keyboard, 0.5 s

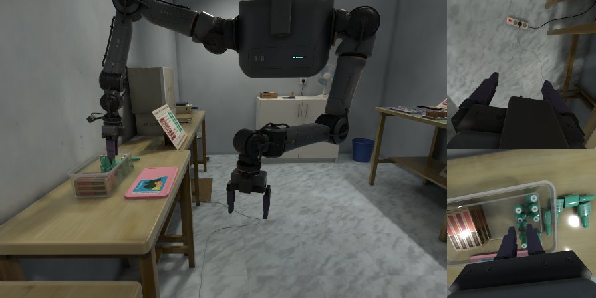R -456 311 979, -13 99 -1, -6 0 100, 23. L 68 394 665, 0 100 0, -95 0 31, 94. Base. Camera 408, 0 29 96, 100 1 0

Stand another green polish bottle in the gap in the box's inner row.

R> d11 r45 w41 k7 e36 j3 x4
